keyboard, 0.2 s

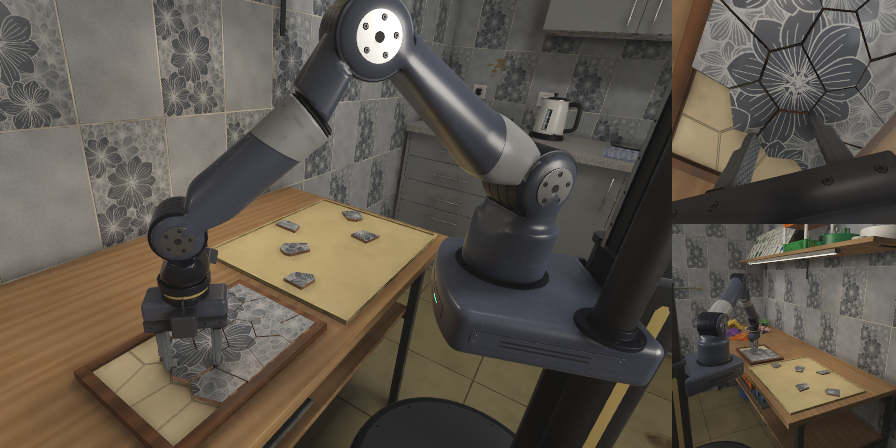R -187 447 446, 0 100 1, 97 0 23, 61. Base. Camera 479, 3 41 91, 100 -8 0

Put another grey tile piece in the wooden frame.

> d1 w1 x6
